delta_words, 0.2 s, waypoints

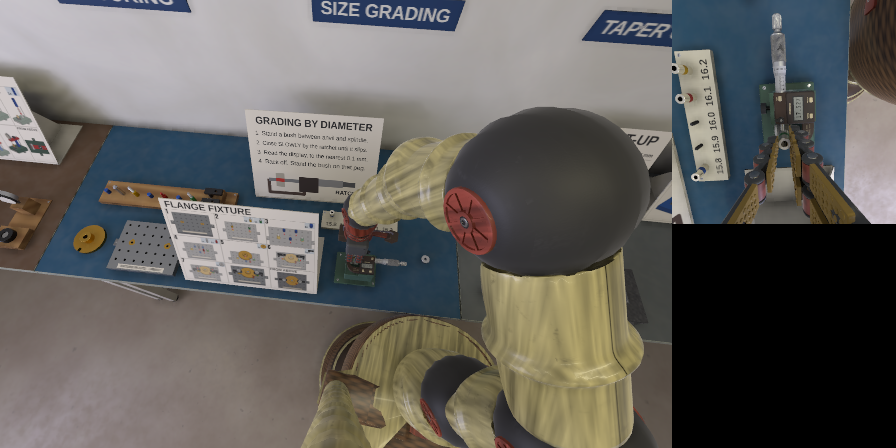R 54 819 277, -1 100 -1, -12 -1 -99, 14. Camera 941, 0 91 41, 100 0 0

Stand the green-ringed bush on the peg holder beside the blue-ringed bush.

R left 2 up 21 away 4 close 14
